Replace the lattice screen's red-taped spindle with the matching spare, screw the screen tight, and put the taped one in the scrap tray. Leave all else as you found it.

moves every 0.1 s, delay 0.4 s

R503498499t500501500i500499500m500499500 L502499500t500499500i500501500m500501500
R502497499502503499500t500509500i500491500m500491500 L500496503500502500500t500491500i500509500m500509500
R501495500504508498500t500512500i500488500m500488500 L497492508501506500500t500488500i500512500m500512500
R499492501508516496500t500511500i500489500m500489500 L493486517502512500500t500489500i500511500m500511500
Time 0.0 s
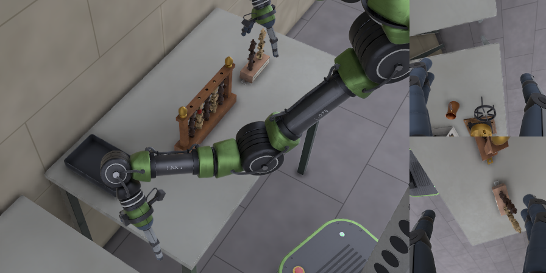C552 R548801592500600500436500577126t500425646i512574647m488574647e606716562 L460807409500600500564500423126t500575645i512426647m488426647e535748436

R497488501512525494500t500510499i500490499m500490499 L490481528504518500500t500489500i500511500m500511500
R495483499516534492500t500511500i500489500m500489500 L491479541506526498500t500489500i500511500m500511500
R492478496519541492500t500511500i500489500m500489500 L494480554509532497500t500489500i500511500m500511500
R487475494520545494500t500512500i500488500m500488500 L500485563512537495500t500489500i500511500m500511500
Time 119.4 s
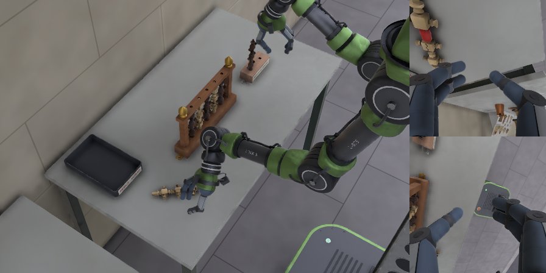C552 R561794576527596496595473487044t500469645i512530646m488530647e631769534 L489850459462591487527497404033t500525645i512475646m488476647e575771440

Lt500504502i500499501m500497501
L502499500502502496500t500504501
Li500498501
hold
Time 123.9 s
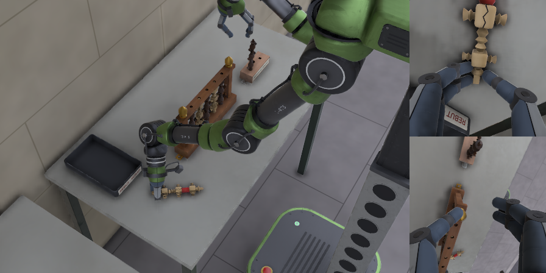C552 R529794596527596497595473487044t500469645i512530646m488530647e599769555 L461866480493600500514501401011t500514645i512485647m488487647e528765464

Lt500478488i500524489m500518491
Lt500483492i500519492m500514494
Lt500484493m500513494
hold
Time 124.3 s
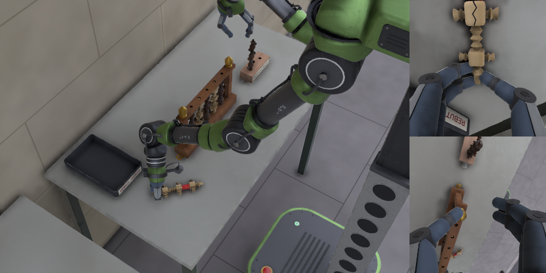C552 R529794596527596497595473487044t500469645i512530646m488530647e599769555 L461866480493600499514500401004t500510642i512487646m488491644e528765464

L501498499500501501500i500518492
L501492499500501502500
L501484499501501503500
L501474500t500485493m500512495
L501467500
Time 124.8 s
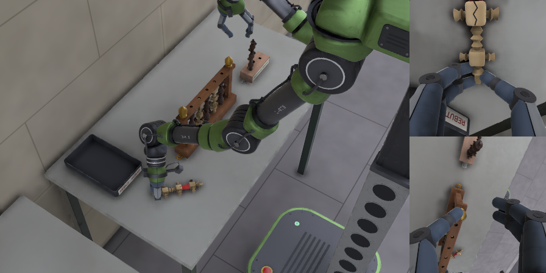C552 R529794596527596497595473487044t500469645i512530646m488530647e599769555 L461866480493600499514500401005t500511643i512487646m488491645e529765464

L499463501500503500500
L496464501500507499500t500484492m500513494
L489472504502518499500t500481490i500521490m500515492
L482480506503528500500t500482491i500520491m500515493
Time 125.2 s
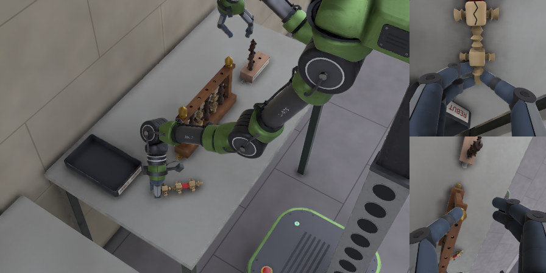C552 R529794596527596497595473487044t500469645i512530646m488530647e599769555 L461860480490600500513502401005t500511643i512487646m488491645e535768461

L477490508502536500500t500486494i500517493m500512495
L476495508501539501500
L477498508499538501500m500512494
L479499508497535502500t500483492i500519491m500514493
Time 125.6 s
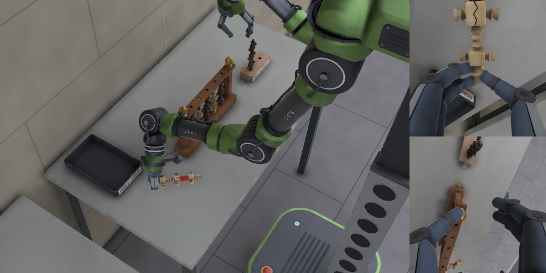C552 R529794596527596497595473487044t500469645i512530646m488530647e599769555 L458849481491600503500503400005t500511643i512487646m488491644e538770459

L483499507496528502500t500484492m500513493
L489499505497520502500t500486494i500516493m500511495
L495499502498511501500
hold
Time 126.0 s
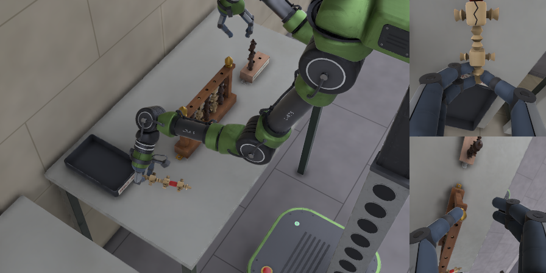C552 R529794596527596497595473487044t500469645i512530646m488530647e599769555 L449847484494600507451503413005t500511643i512487646m488491645e537769459

hold
L501499500
hold
hold
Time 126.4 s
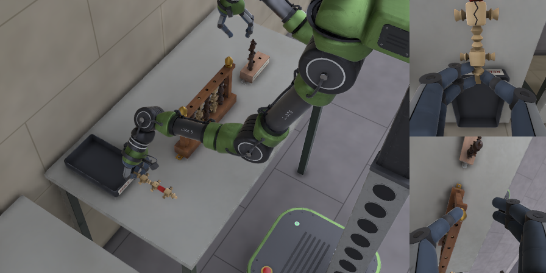C552 R529794596527596497595473487044t500469645i512530646m488530647e599769555 L446847485494600505436500423005t500511643i512487646m488491645e536769460

Lt500487495
B502500500
B509500500
B519500500
B529500500
B537500500
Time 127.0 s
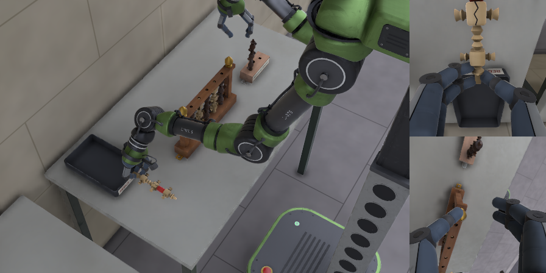C552 R529794596527596497595473487044t500469645i512530646m488530647e599769555 L446847485493600505436500423005t500511644i512487646m488491644e536769460

Lt500488494i500515493m500510495 B543500500
Lt500488495 B548500500
Lm500509495 B550500500
Lm500510495 B551500500
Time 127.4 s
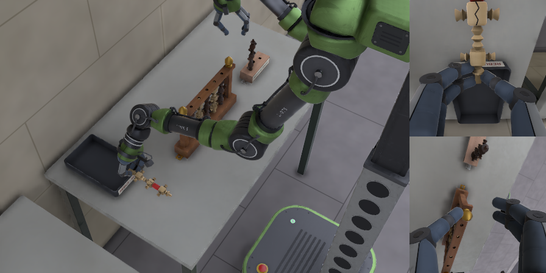C552 R522793601526596497596474487044t500469645i512530646m488530647e589769561 L438846490493600505436499423005t500512644i512487646m488491644e526769466

B549500500
B545500500
B540500500
B533500500
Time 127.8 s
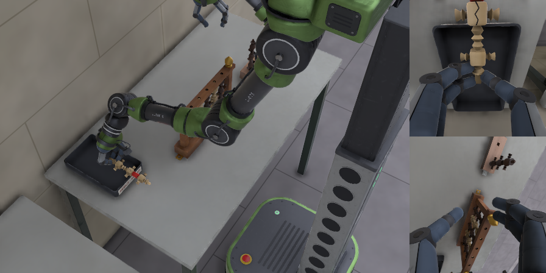C552 R501794614527596496595473487044t500469645i512530646m488530647e571769573 L418847504494600505436500423005t500512644i512487646m488491644e508769478

B524500501
B515500501
L503497498
hold
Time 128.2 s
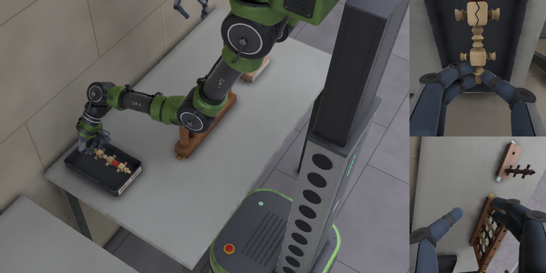C552 R487794623527596496595473487044t500469645i512530646m488530647e557769582 L404847513494600505436500423005t500512644i512487646m488492644e494769488

hold
hold
hold
hold
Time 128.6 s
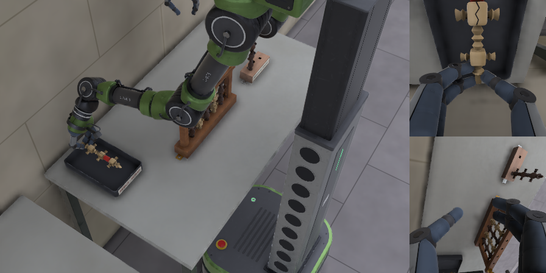C552 R482794626527596497595473488044t500469645i512530646m488530647e554769584 L399847515494600505436500423005t500512644i512487646m488492644e491769490

hold
hold
hold
hold
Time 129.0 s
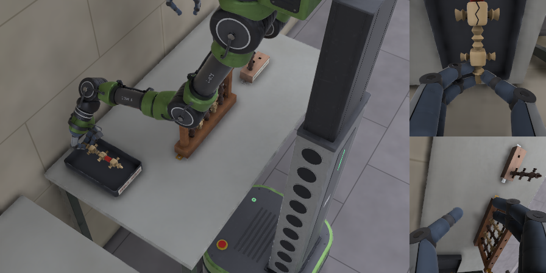C552 R483794626527596497596473487044t500469645i512530646m488530647e553769585 L400847515493600505436500423005t500512644i512487646m488492644e490769490

hold
hold
L500501500
L501507500499500499500
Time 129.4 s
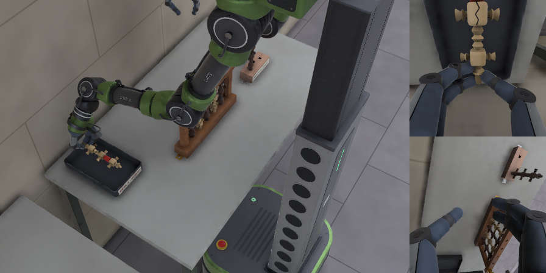C552 R483794626527596497595473487044t500469645i512530646m488530647e553769585 L400847515493600505436500423005t500512644i512487646m488492644e490769490

L501515500
L502526501498500497500
L501534501498499496500
L501532501498499497500
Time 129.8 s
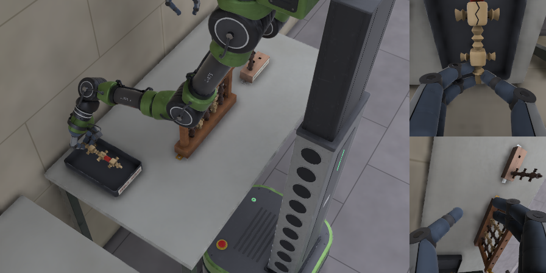C552 R483794626527596497595473488044t500469645i512530646m488530647e553769585 L400848515494600505436499423005t500512644i512487646m488492644e490769490

L501526501498500498500t500485493i500518491m500512494
L501519501499500499500t500483492i500520490m500514493
L501514500
L502508499t500488495i500516493m500510495
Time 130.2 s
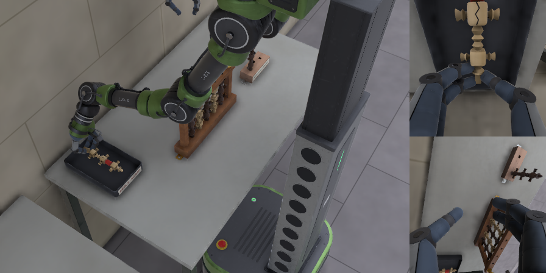C552 R483794626527596497596473487044t500469645i512530646m488530647e553769585 L400857515497600503436500423005t500512644i512487646m488492644e483765494

L502503499
hold
hold
hold
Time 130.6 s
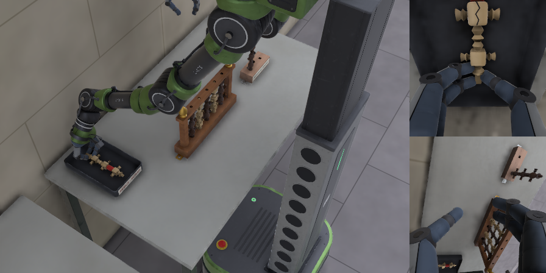C552 R483794626527596497595473488044t500469645i512530646m488530647e553769585 L400864516499600501437500423005t500512644i512488645m488492644e477761497

hold
hold
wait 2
Lt500494498i500508497m500505498
Lt500501500i500501500m500501500
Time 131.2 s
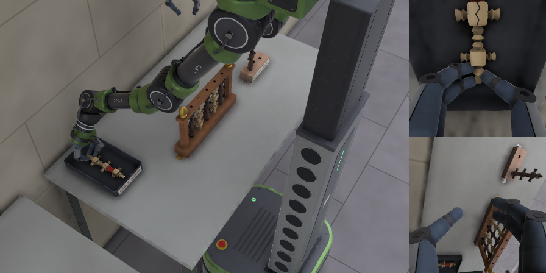C552 R483794626527596497595473487044t500469645i512530646m488530647e553769585 L400865516498600501437500423005t500512644i512488645m488492644e477761497

Lt500501500i500499500m500498500
L501498500t500502500i500497500m500497500
Lt500503500i500496500m500496500
Lt500509500i500492500m500491501
Lt500513500i500488500m500486501
Lt500510501i500491501m500487502
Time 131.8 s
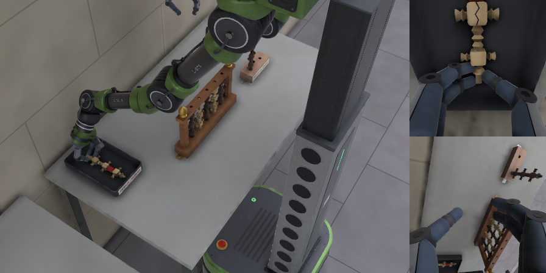C552 R483794626527596497595473487044t500469645i512530646m488530647e553769585 L400865516498600501437500423009t500514644i512485646m488490644e477761497

Lt500506501
hold
Li500499500m500498500
L502498499t500501500i500499500
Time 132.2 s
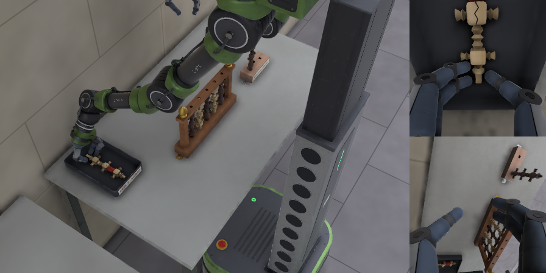C552 R483794626527596497595473487044t500469645i512530646m488530647e553769585 L400865516499600501437500423032t500525645i512475646m488478646e477761497

L502493499m500499500
L502485499
L501475499
L502466499
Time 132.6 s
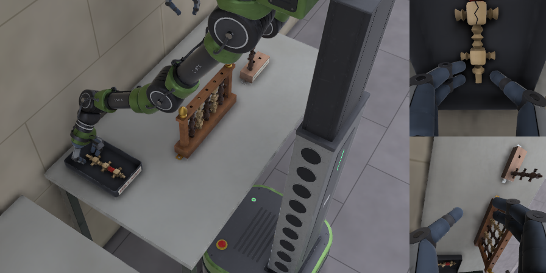C552 R483794626527596497595473487044t500469645i512530646m488530647e553769585 L400865516498600501437500423037t500527645i512474647m488474646e477761497

L505461497
L510459495
L518461489
L527463482
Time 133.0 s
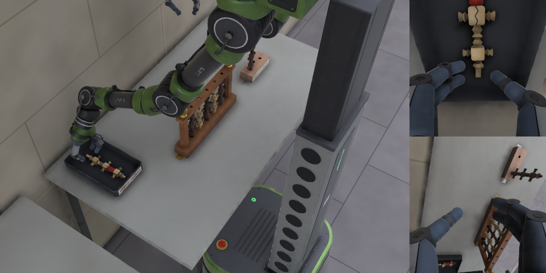C552 R483794626527596497595473487044t500469645i512530646m488530647e553769585 L400856515498600501437500423038t500528645i512473647m488474646e483765494

L531469479
L528476482
L519484488
L510492494
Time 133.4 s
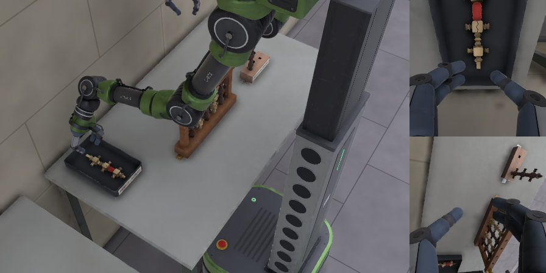C552 R483794626527596497595473488044t500469645i512530646m488530647e553769585 L405844512498600501437500423038t500528645i512473647m488474646e494770488

hold
hold
L501500499
hold
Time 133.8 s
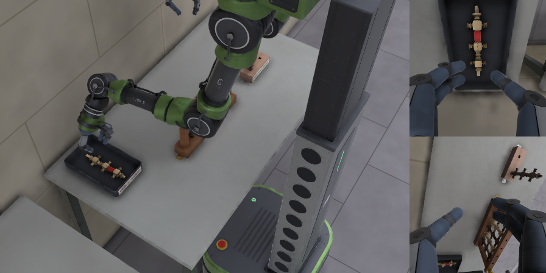C552 R483794626527596497596473487044t500469645i512530646m488530647e553769585 L413837507498600502437500423038t500528645i512473647m488474646e503773484

hold
hold
hold
hold
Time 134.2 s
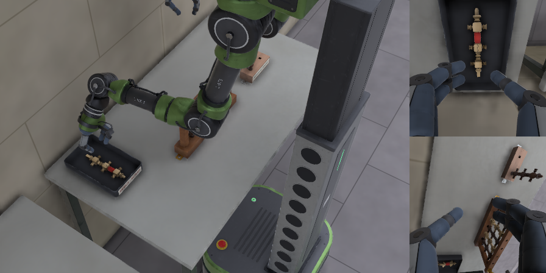C552 R483794626527596497595473487044t500469645i512530646m488530647e553769585 L413837507499600501437500423038t500528645i512473647m488474646e503773484

hold
L501500499
hold
hold
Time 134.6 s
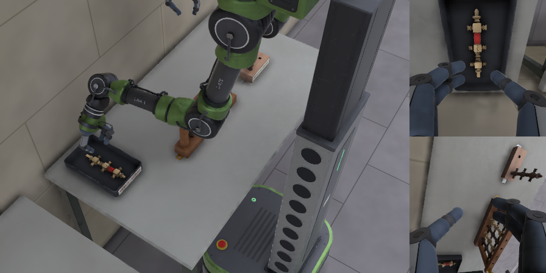C552 R483794626527596497595473487044t500469645i512530646m488530647e553769585 L413837507498600501437500423038t500528645i512473647m488474646e503773484

hold
L501499500
hold
hold
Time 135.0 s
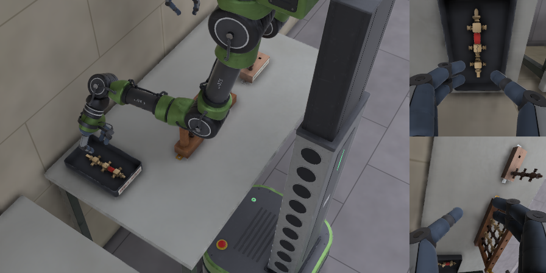C552 R483794626527596497595473487044t500469645i512530646m488530647e553769585 L413837507498600501437500423038t500528645i512473647m488474646e503773484

hold
hold
hold
hold
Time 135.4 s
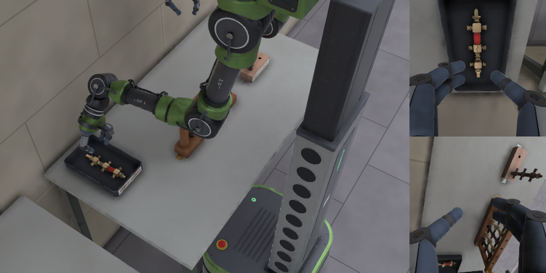C552 R483794626527596497595473487044t500469645i512530646m488530647e553769585 L413837507498600501437500423038t500528645i512473647m488474646e503773484

done
